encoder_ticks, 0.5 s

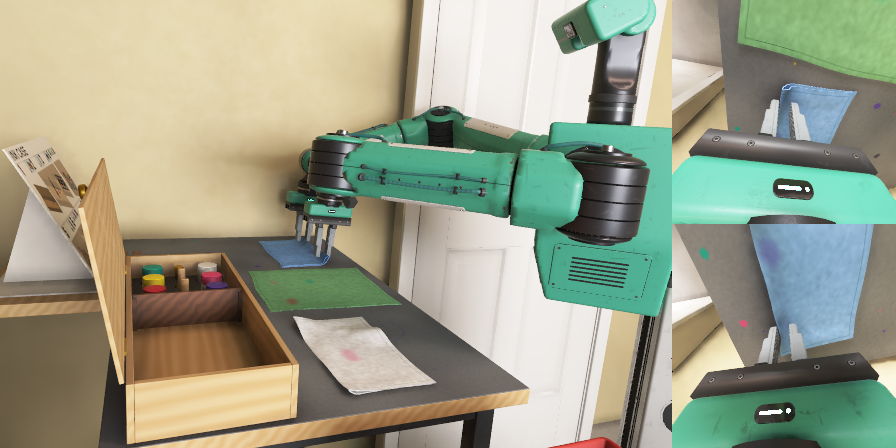R joints 105 28 -123 69 113 -66 80, 746 -235 25, 6 6 -100, 73 68 9, 16. L joints 91 -2 -97 69 89 -86 24, 633 -110 26, 6 6 -100, 73 68 8, 16. Torso joints 557. Base. Camera 150 1051 351, 35 -91 -20, -93 -37 6
3238,2369,647,2830,3338,1294,2956,16,3087,2029,944,2828,3061,1074,2316,16,557,0,0,2048

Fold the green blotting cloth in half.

3255,2353,637,2823,3346,1224,2965,16,3082,2033,978,2828,3097,1066,2309,16,557,0,0,2048
